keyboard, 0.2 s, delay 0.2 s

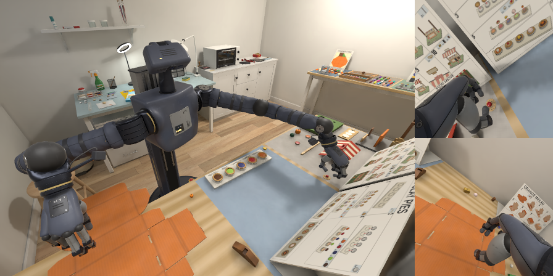R -317 450 220, 0 100 0, 48 0 -88, 39, tips 15 20 125, 23 74 126, 6 74 126, -10 40 66, -21 39 60. L 538 598 549, 0 100 0, -56 0 83, 13, tips 17 -28 107, 18 -67 108, 6 -43 74, -10 -40 66, -22 -39 59. Base. Camera 621, -2 57 82, 100 3 0

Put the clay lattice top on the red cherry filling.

L> a1 f12 x7 thumb -1 -5 0 index 0 4 0
